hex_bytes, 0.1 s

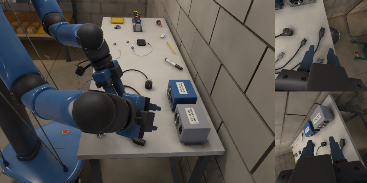R 57 400 376, 56 63 54, -16 72 -67, 42. L -43 461 517, 39 90 -20, -36 -6 -93, 36. Camera 646, 3 64 77, 100 -4 0

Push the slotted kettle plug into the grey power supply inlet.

7D285A84C8008008008C77CA7F88748008008009B9
